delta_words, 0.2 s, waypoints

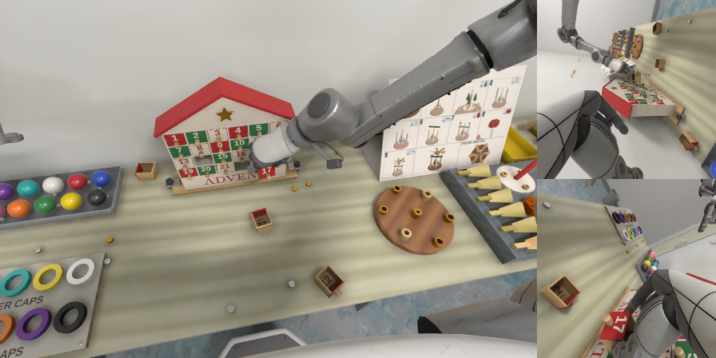R -8 510 420, -13 91 39, -95 0 -32, 25, tips 14 21 134, 16 76 135, 7 49 67, -11 47 60. L -478 321 328, -2 72 69, -100 3 -6, 34, tips 13 -16 134, 16 -85 136, 7 -47 80, -11 -43 71. Base. Camera 661, 0 80 60, 100 0 0

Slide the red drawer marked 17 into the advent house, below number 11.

R up 1 away 4 tipnear 1 close 15t501515497i501486497m500500501r500499500 L right 0 open 1t500500500m500500500r500499500 B500500500
